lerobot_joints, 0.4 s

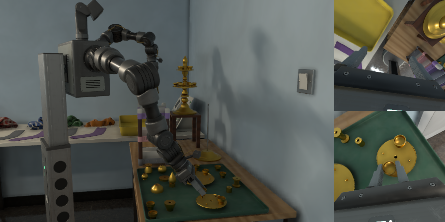R joints 13 83 -85 91 18 -30 117, 313 -703 50, 52 -39 -77, -60 -80 0, 31. L joints 124 22 -125 84 -72 33 148, 587 243 439, 0 0 -100, 0 -100 0, 110. Torso joints 845. Base. Camera -354 -1553 545, 50 85 -16, 86 -51 0
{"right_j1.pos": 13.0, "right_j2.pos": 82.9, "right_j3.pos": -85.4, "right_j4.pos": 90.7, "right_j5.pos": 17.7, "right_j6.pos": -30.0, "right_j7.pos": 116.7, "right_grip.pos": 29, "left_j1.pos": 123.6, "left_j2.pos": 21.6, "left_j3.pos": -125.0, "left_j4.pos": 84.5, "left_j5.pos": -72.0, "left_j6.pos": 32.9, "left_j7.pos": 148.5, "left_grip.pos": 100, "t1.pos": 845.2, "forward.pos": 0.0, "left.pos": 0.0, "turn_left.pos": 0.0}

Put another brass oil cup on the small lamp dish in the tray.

{"right_j1.pos": 16.8, "right_j2.pos": 82.8, "right_j3.pos": -90.1, "right_j4.pos": 90.6, "right_j5.pos": 18.4, "right_j6.pos": -30.2, "right_j7.pos": 117.2, "right_grip.pos": 0, "left_j1.pos": 123.7, "left_j2.pos": 21.5, "left_j3.pos": -125.0, "left_j4.pos": 84.4, "left_j5.pos": -72.1, "left_j6.pos": 33.1, "left_j7.pos": 148.4, "left_grip.pos": 100, "t1.pos": 843.5, "forward.pos": 0.0, "left.pos": 0.0, "turn_left.pos": 0.0}
